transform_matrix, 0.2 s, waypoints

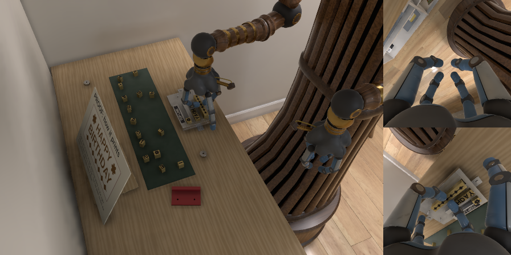R 407 -164 857, 0 0 -100, 100 -7 0, 11, tips 0 -15 164, 115 0 177, -1 15 164, -115 0 177. L 177 240 874, 0 0 -100, -1 -100 0, 34, tips 0 27 179, 27 0 179, 0 -27 178, -27 0 179. Base. Camera 826 638 1844, -27 -57 -78, -91 42 0
right matrix: 0.068 0.998 0.004 0.407 0.998 -0.068 0.001 -0.164 0.001 0.004 -1.000 0.857; gripper: 0.011; thumb: 0.000 -0.015 0.164; index: 0.115 0.000 0.177; middle: -0.001 0.015 0.164; ring: -0.115 0.000 0.177
left matrix: 1.000 -0.008 0.002 0.177 -0.008 -1.000 -0.002 0.240 0.002 0.002 -1.000 0.874; gripper: 0.034; thumb: 0.000 0.027 0.179; index: 0.027 0.000 0.179; middle: 0.000 -0.027 0.178; ring: -0.027 0.000 0.179
base: 0.000 0.000 0.000

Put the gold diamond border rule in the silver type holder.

right matrix: 0.067 0.998 0.004 0.407 0.998 -0.067 0.001 -0.163 0.001 0.004 -1.000 0.853; gripper: 0.000; thumb: 0.000 -0.004 0.154; middle: 0.001 -0.003 0.149
left matrix: 1.000 -0.008 0.002 0.177 -0.008 -1.000 -0.003 0.240 0.002 0.003 -1.000 0.874; middle: 0.000 -0.027 0.179
